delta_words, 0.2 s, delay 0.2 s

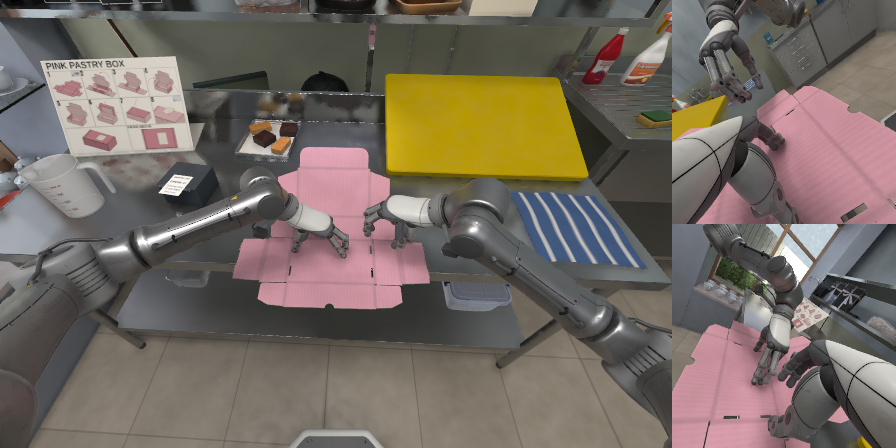R 107 525 420, -21 97 13, -83 -25 50, 49, tips 13 18 134, 26 83 135, 6 84 135, -10 44 71. L -44 611 444, 2 100 1, -100 2 2, 104, tips 9 11 133, 26 -114 134, 7 -112 135, -11 -43 71. Base. Head 0 49. Camera 1478, 0 75 66, 100 0 0

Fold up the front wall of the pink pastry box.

R left 6 down 5 near 36 tipaway 1 cw 19 tipleft 1 close 1t501500500m500500500r499500501 L left 2 down 15 near 2 tipnear 1 tipleft 3t500499500i500502501m500499503r500499500 B500500500 E501500
